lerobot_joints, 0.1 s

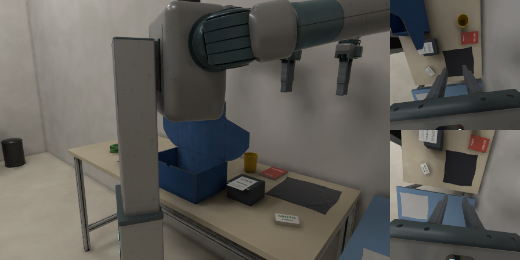R joints 101 16 -89 84 100 -95 -51, 638 -25 450, 0 0 -100, 87 49 0, 41. L joints 122 35 -114 113 112 -76 10, 535 158 449, 0 0 -100, 87 49 0, 41. Torso joints 877. Base. Camera -181 -764 528, 31 92 -23, 95 -32 0
{"right_j1.pos": 101.2, "right_j2.pos": 16.1, "right_j3.pos": -88.8, "right_j4.pos": 84.4, "right_j5.pos": 100.5, "right_j6.pos": -95.0, "right_j7.pos": -50.7, "right_grip.pos": 32, "left_j1.pos": 122.0, "left_j2.pos": 34.7, "left_j3.pos": -113.8, "left_j4.pos": 113.5, "left_j5.pos": 112.4, "left_j6.pos": -76.4, "left_j7.pos": 9.9, "left_grip.pos": 32, "t1.pos": 876.8, "forward.pos": 0.0, "left.pos": 0.0, "turn_left.pos": 0.0}

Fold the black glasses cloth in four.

{"right_j1.pos": 98.1, "right_j2.pos": 16.4, "right_j3.pos": -90.0, "right_j4.pos": 85.4, "right_j5.pos": 97.7, "right_j6.pos": -92.7, "right_j7.pos": -50.4, "right_grip.pos": 32, "left_j1.pos": 118.6, "left_j2.pos": 34.7, "left_j3.pos": -115.2, "left_j4.pos": 114.6, "left_j5.pos": 108.3, "left_j6.pos": -73.7, "left_j7.pos": 11.4, "left_grip.pos": 32, "t1.pos": 876.5, "forward.pos": 0.0, "left.pos": 0.0, "turn_left.pos": 0.0}
